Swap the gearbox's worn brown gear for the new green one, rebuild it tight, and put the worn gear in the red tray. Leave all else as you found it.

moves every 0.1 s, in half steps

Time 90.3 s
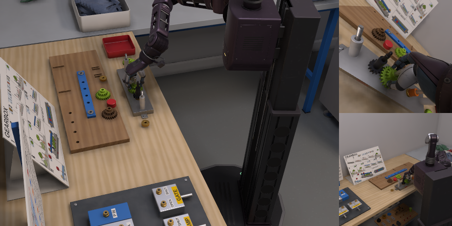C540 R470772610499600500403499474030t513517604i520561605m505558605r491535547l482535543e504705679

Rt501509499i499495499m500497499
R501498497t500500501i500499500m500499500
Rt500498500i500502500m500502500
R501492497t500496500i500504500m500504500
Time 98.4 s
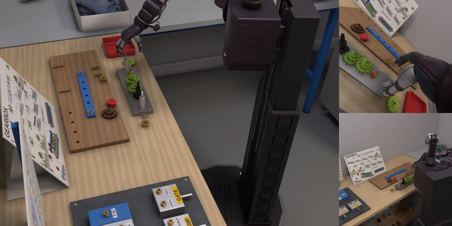C540 R465750641499600500406499466075t512496605i520583606m505583605r492535554l482533548e525691700

R488488596502504499500
R487508595r500500501l500500501
R489538585500504500500l500500501e536508516
R491562570
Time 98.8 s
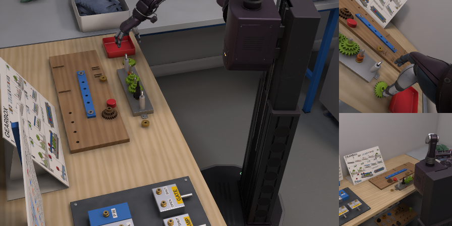C540 R462754660500600500405500469075t512496605i520583606m505583605r492534555l482533549e535691705

R493582552500502500500r500499501l501500501
R497592532500502500500
R498584514500504500500
R500568504
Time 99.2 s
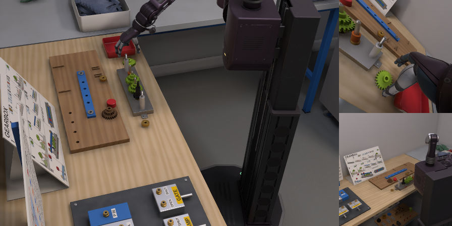C540 R461772666500600499404500471075t512496605i520583606m505583605r492534556l483533550e534697705

R502538499
hold
hold
hold
hold
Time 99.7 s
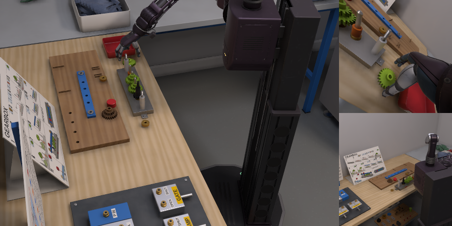C540 R461775666500600500404500471075t512496605i520583606m505583605r492534556l483533550e533699704

hold
hold
R499498498
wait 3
R504522498t500504500i500496500m500495500
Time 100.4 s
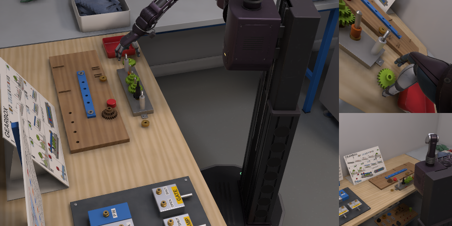C540 R461775666500600500404500471075t512496605i520583606m505583605r492534556l483533550e533699704

R505540497
R504540498502500499500m500495500
R501522497t500503500i500497500m500495500
R501508497t500503500i500497500m500495500
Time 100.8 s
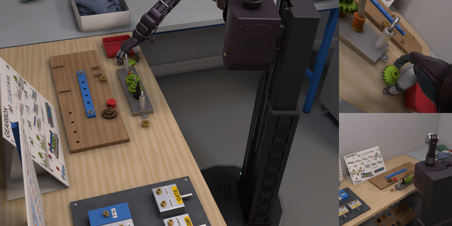C540 R461782666500600500404500471064t512501605i520578606m505577605r492534556l483533550e531702703

Rt500503500i500497500m500495501
Rt500503500i500497500
Rt500503500i500497500m500495500
Rt500503500i500497500
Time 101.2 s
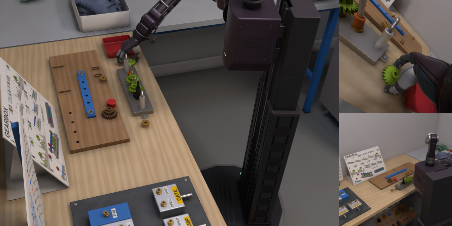C540 R461782666500600500404500471058t512504605i519574606m505575605r492534556l483533550e531702703

Rt500503500i500497500m500495500
Rt500503500i500497500m500495500
R502502499t500500499i500496500m500495500
R502500499t500499500i500501500m501500500
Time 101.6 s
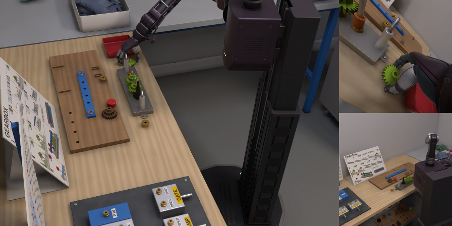C540 R461782666500600500404500471056t512504604i520573606m505572605r492534556l483533550e531702703

R502498499t500507500i500498500m500497500r500500499
R502494499t501515500i500495500m500495500r500500498l500500498
R501486497t501520499i500492500m500491499r500500497
R501470497t501517499i499491500
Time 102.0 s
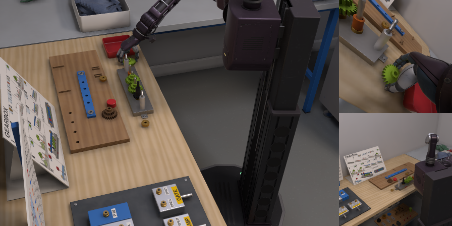C540 R461780666500600500404500471051t513508605i521573606m505572605r492533553l482533548e532701703

R502450495t501517498i499489499m500490498r500500498l500500498
R501422488i498489499r500500498
R501398479t501517498r500500498l501500498e519462511
R504390463500500500500r500500498l501501498
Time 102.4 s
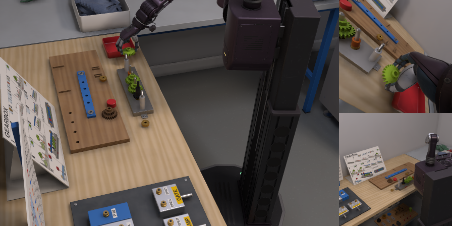C540 R461763664500600500404500471050t513508605i521571605m504571605r492533551l483533546e535696705

R505398445
R506422420r500500498l500500498
R509452401e457478478
R509490387e435488464
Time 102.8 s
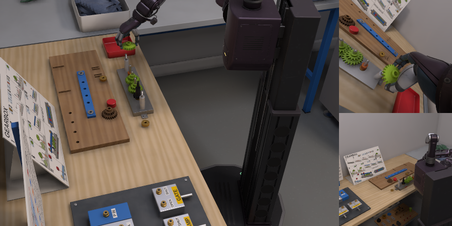C540 R463749647500600501404500471050t513508605i521571605m504571605r492533549l483533544e531690703

R508520390r499501499l500501499e430504460
R507540412e440518462
R506548442e458524471
R504532471e477518484
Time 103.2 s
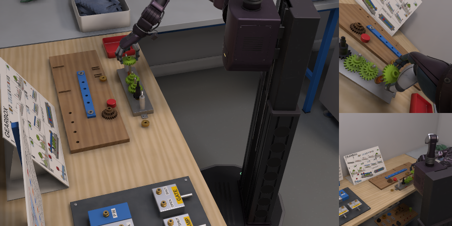C540 R464757632501600501404501471050t513508605i521571605m504571605r491534548l482534543e519693696

Rt500517498m502491499r500501499l500501499e494508496
R503500496
hold
hold
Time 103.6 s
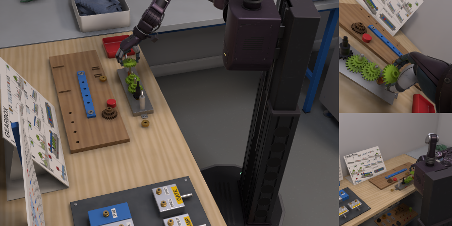C540 R464758631500600500404500471050t512508605i521571605m505571605r492535547l482535543e518694695

R500502500501494502500
R501506502499490503500
R503510501500492500500
R502512499500496500500
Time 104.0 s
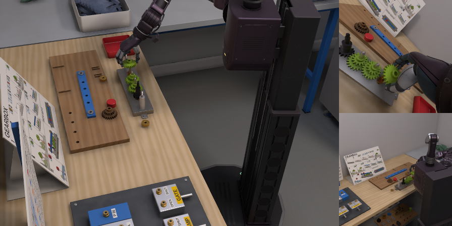C540 R464759632500600500406500466050t512508605i521571605m505571605r492535547l482535543e518694695

R501514497
R501520497
R501528497
R501530497
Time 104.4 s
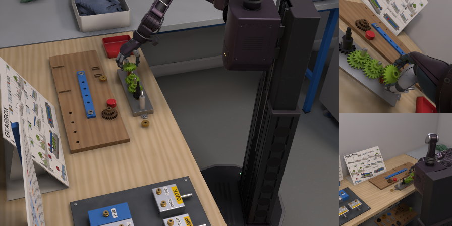C540 R464764631500600500406500466050t512508605i521571605m505571605r492535547l482535543e518696695

R502528499t502517498i497491500r500501499
R502522499
R501516497
R501510497
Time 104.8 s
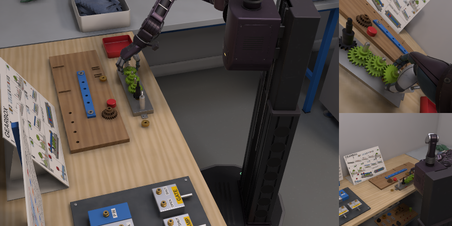C540 R464768631499600500406500466050t513508605i521571606m505571605r492536547l482535542e517699694

hold
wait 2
Rt501516498i497492499m501492498
R502500499t500507500i498496500m501496500
R502498499t500499500i500501500m500501500
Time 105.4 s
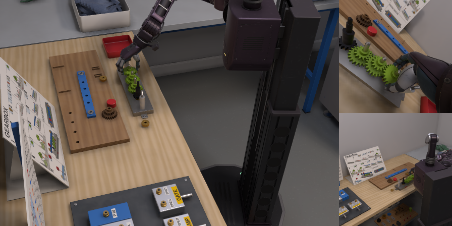C540 R464768631499600500406499466051t513508605i521571606m505571605r492536547l482535542e517699694

R501494497t500497500i500503500m500503500
R501474497t500496500i500504500m500504500
R500452496t500494500i499506500m501507500r500499502l500499501
R493434494i499506500r500498505l500498504e499460503
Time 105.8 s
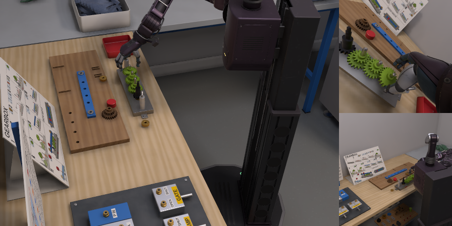C540 R464762631499600500406499466062t513502605i521577606m505577605r492535548l482535543e518697695

R482432486500502500500i499502500m501503500r500499504l500499503
R454446469t500499500l500500504
R429466452500504500500r500500502l500499503
R415486443l500499503
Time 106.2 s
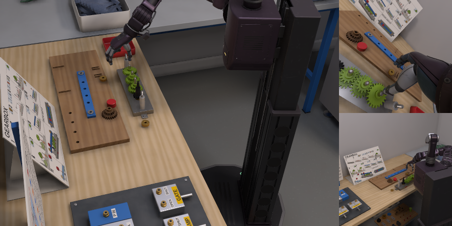C540 R453752625500600500405500468065t513500605i520578606m506579605r492534552l482533548e512690689

R413498442500502500500r500500502l501499502
R414508443500502500500r500500502
R414512443501504502500l501500501
R415522443r500500502l500500501
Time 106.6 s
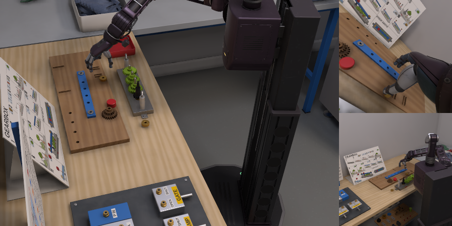C540 R435754613500600500405500470065t513500605i520578606m506579605r492534554l482533549e499691673

R420532447501504502500
R433552456
R449570467
R474574481499502503500
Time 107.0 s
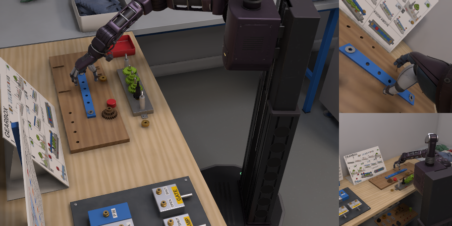C540 R422766605501600500404501471065t513500605i520578606m506579605r492534555l482533550e492699657

R489566492499504503500
R499540498
R502516499
hold
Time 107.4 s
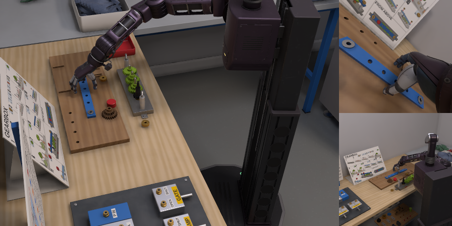C540 R422773604500600500404500472065t513500605i520578606m506579605r492534555l482533550e492705653

hold
hold
R502512499t500504500i500497500m500495500
R503524501
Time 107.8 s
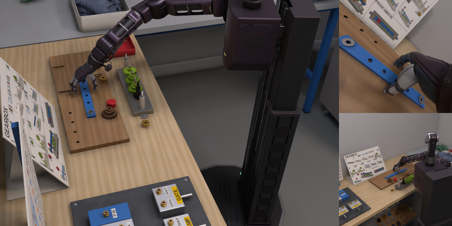C540 R422775605500600500404500472062t513502605i520577606m506576605r492534555l482533550e492706653

R504524498i500497500m500495500
R504514498t500504500i500497500m500495500
Ri500497500m500495500
Rt500503500i500497500m500495500
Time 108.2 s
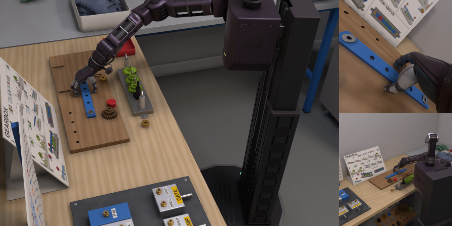C540 R422777605499600500404499472053t513506605i520573606m506571605r492534555l482533550e492708652

R502502499502500499500t500504500i500496500m500495500
Rm500495500
Rt499504500i500496500m500495500
Rt500504500i500496500m500495500
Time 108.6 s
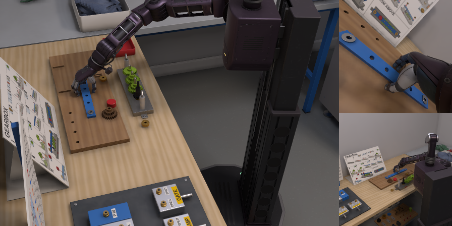C540 R422777605500600500404500472047t513508605i520570606m506566605r492534555l482533550e492708652

Rt500504500i500496500m500495500
Rt500504500i500496500m500495500
Rt500504500i500495500m500495500
Rt500504500m500495500
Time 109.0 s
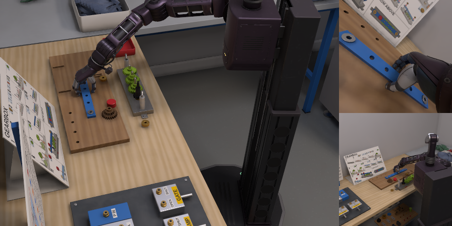C540 R422777605500600500404500472040t513511605i520567606m506561605r492534555l482533550e492708652

Rt500505500i500495500m500495500
Rt500505500i500494500m499500500
Rt500505500i500494500m500501500
R501502497t500505500i500493500
